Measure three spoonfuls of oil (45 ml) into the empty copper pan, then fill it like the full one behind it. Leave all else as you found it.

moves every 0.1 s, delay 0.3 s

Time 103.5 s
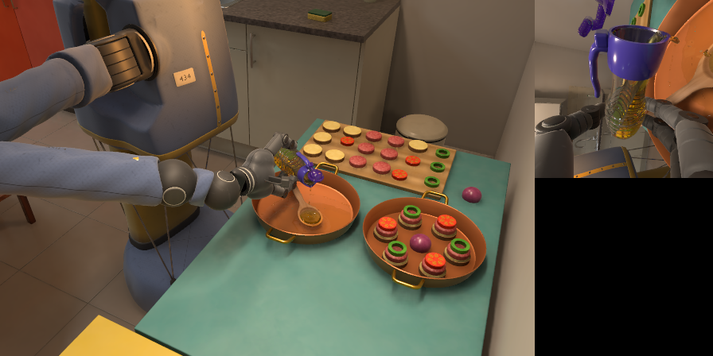C536 R508653481555526579492596474051t500464676i515537678m485537678e348602410

R499498501497500498500
R500498501495500498500
R500499501493500497500
R500499501493500498500
R500498501495500499500
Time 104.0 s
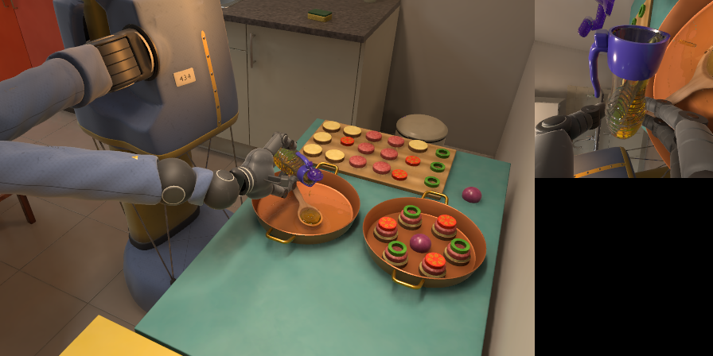C536 R508653480556527579493596472051t500464676i515537678m485537678e348601411

R500498502
hold
hold
hold
hold
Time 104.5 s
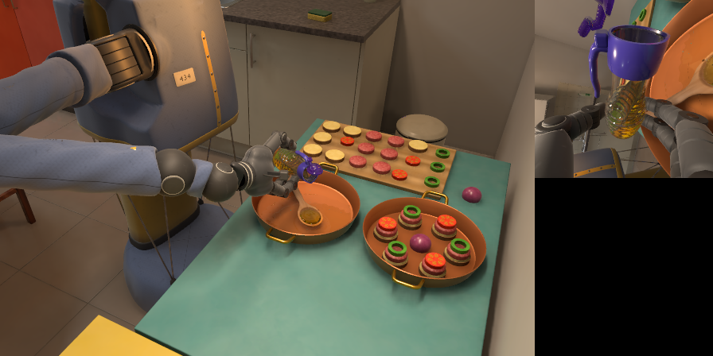C536 R508654480556533576496593463051t500464676i515537678m485537678e348600411

R500497501498500499500
R501496501495500498500
R503495500490501496500
R508495500486501496500
R519494502484503498500e515480498
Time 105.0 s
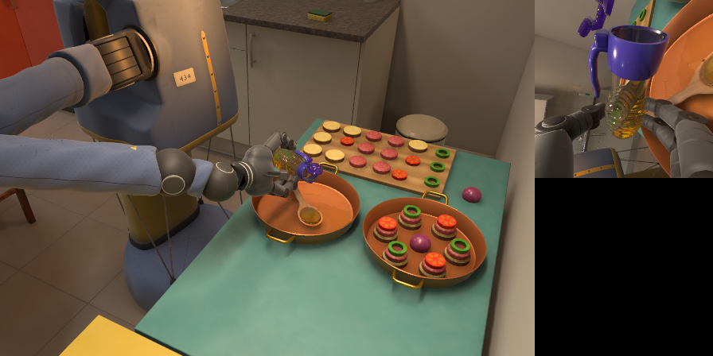C536 R508654480557533576496593462051t500464676i515537678m485537678e348600411

R530493505484505499500e527474496
R539494508484507501500e541468496
R545495509484508502500e551463497
R548493510485509502500
R547493509485509502500
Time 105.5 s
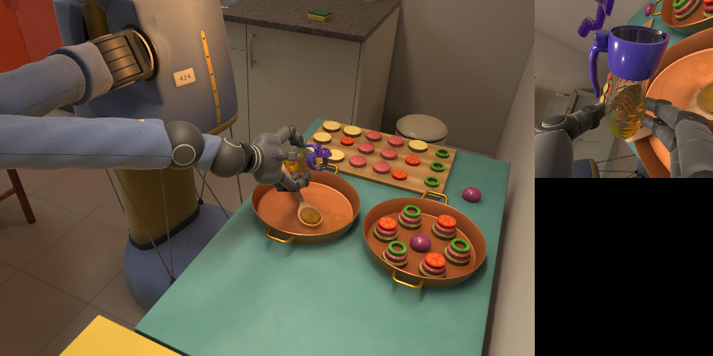C536 R517652480561547563499581441051t500464676i515537678m485537678e355591410

R547492509486509501500
R547490509487508501500e560464511
R547490509488508501500e560463515
R548489509488508500500e560466518
R547490510489508500500e559469521
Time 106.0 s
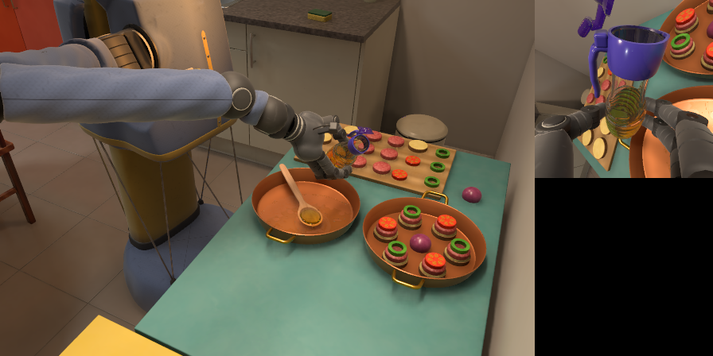C536 R542650484567563538486562423051t500464676i515537678m485537678e386571411

R547491510489508500500e559471525
R548492509489508499500e560473529
R548493509488507499500e560476532
R548497509488507499500e561480535
R548500510489508499500e562484538
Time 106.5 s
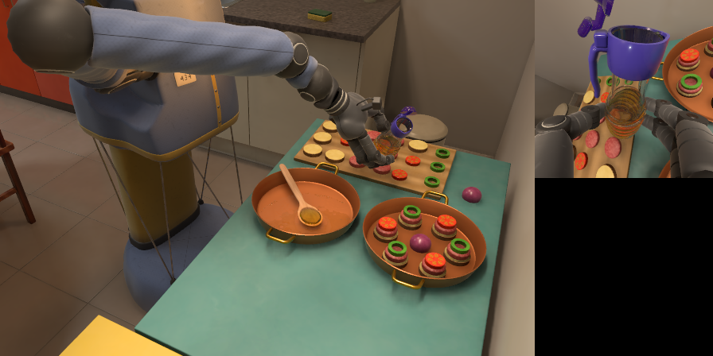C536 R568647488570570515474544414051t500464676i515537678m485537678e419552422

R548502509489508499500e562489540
R547505509489508498500e561494542
R547508509489508498500e560499544
R547509509488507498500e559503546
R547510509488507498500e558507547
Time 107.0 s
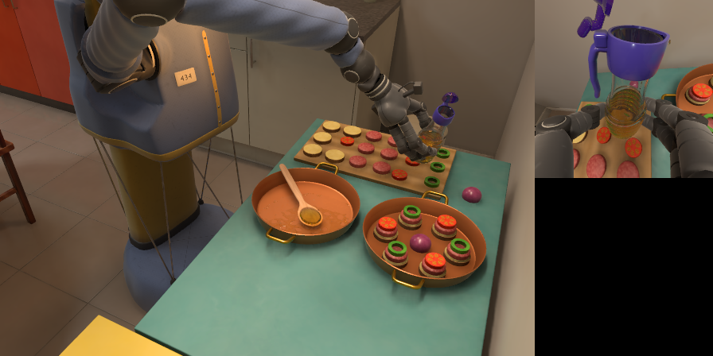C536 R595646491571570491463526411051t500463676i515537678m485537678e452541442

R546511509489508498500e556512549
R542515509489508498500e553517548
R536519507490507498500e548521544
R523519505492505498500e535520532
R510518503495503498500e523518519
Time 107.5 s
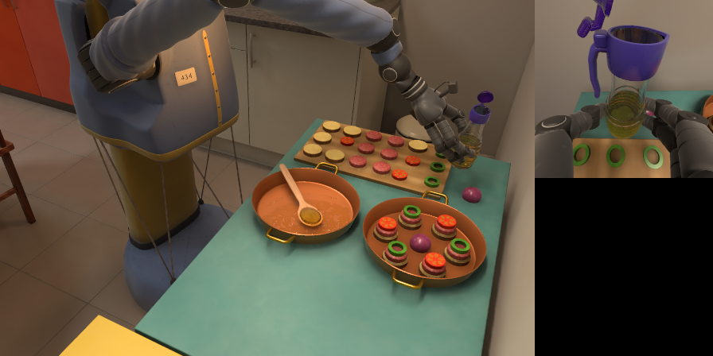C536 R620652495570564468452509413051t500463676i515536678m485537678e483542467

R502513501497502498500
R500509501
R499508501
R499506501
R500502501
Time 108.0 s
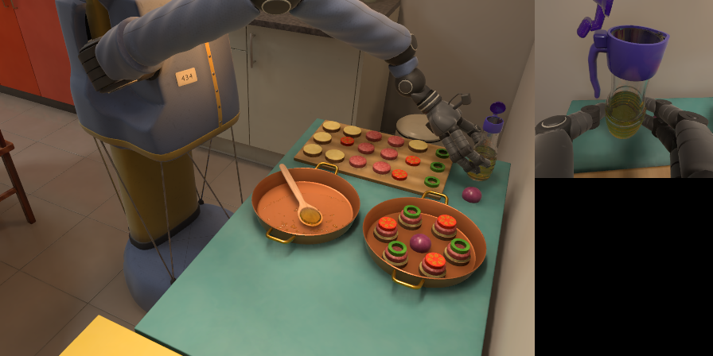C536 R632662496569557455445500416051t500463676i515536678m485537678e498550482

hold
R499499501
hold
R499500501
Rt500517496i500487497m500486497
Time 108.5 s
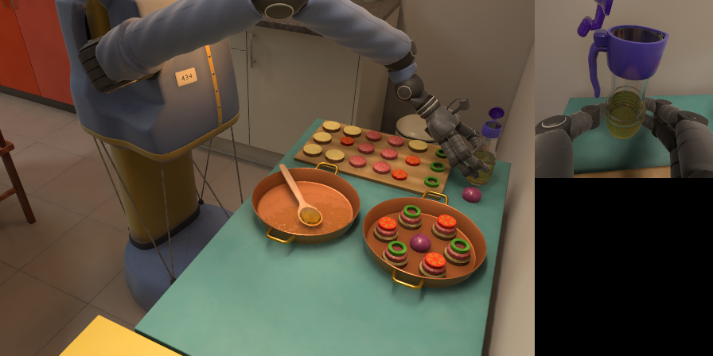C536 R632665496569557455445500416051t500463676i515536678m485537678e500552483

Rt500501499i500500499m500500499
Rt500487501i500512500m500511500
Rt500485501i500514500m500513500
Rt500486500i500513500m500512500
R500498501t500494500i500506500m500505500
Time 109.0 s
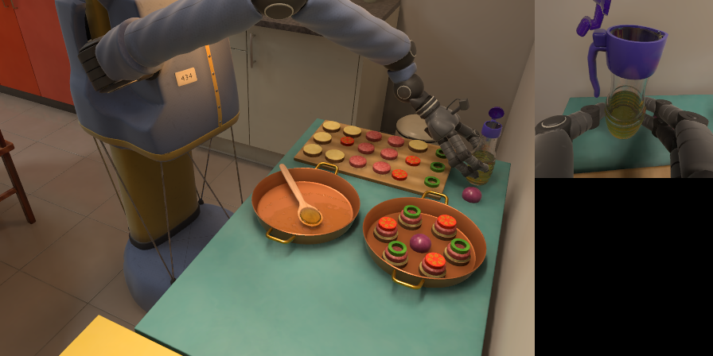C536 R632665496569557455445500416053t500462676i515537678m485538678e500552482

Rt500499500i500501500
hold
hold
R496496504
R490491507
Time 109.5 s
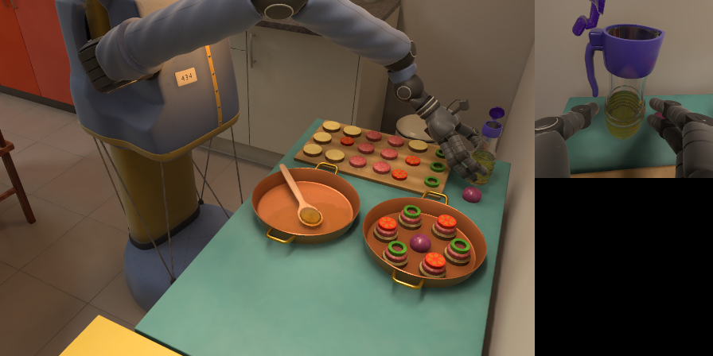C536 R632665496569557455445500416081t500447677i515551678m485551678e500552482

R483483512
R478476515502501499500
R478466514505504497500
R483457509508507495500e483478497
R488454506510509494500e483479496
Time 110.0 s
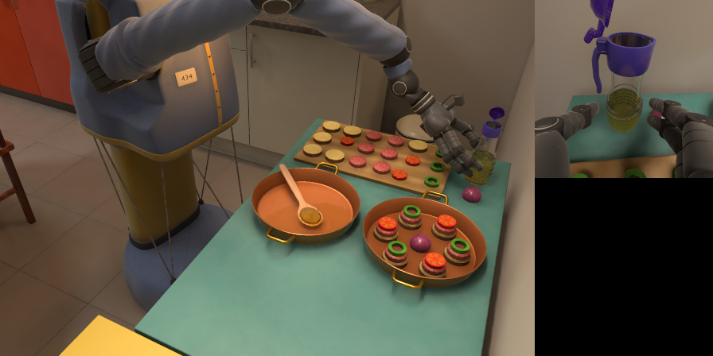C536 R628662499569557455445500416081t500448677i515551678m485551678e498549482

R492452503511510493500e483483494
R493454501511510493500e483486493
R495457500511509493500e485488494
R502466497508507495500
R508479494506505496500
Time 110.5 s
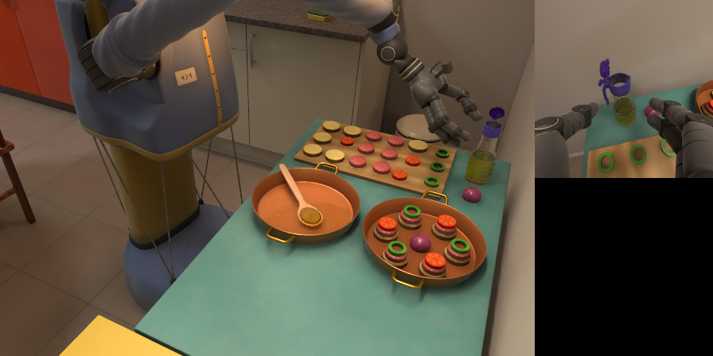C536 R619640503569557455436519425081t500448677i515551678m485551678e488537480

R514491491503503498500
R516498491501501499500
R514501493
R510501494
R505500497
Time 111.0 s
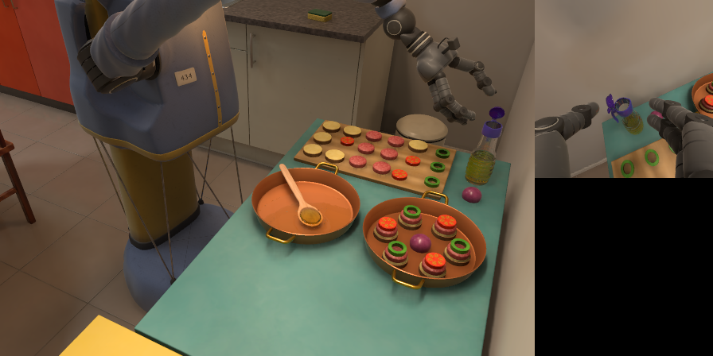C536 R621625500569558455430534437081t500448677i515551678m485551678e483534478

hold
hold
R499502498
R497505493
R496507490
